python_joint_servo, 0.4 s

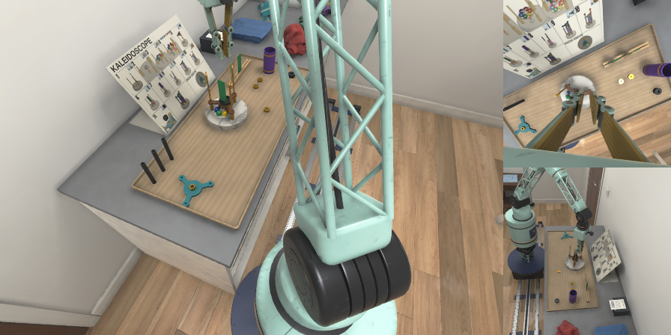R joints 20 33 96 0 51 -16, 766 -263 251, -1 0 -100, -6 -100 0, 18. Torso joints 80. Base. Camera 37 166 718, 46 -35 -82, -61 -79 0
arm.servo_j([0.343, 0.572, 1.679, 0.000, 0.897, -0.280])
arm.gripper.move(0.018)
torso.move(0.080)
base.move(0.000, 0.000, 0.000)

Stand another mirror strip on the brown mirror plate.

arm.servo_j([0.403, 0.718, 1.428, 0.001, 0.994, 0.204])
